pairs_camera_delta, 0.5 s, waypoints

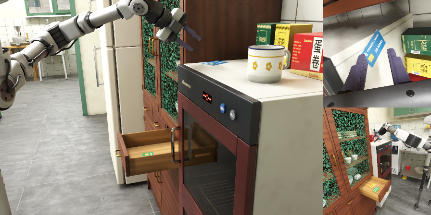R 110 -224 1000, 78 49 39, 56 -82 -10, 34. Camera 641, -3 -95 -32

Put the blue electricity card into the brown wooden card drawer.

position x=+60 y=+2 z=-4 rotation rx=+0.2 ry=+0.0 rz=-0.1 grip=-2
